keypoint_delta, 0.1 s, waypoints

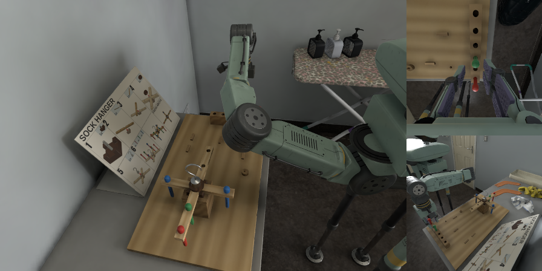R 94 598 806, 1 100 -1, 24 1 97, 36. Base. Camera 757, -6 70 72, 100 9 0

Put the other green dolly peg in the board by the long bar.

R501502500499502503498500503 B500500500
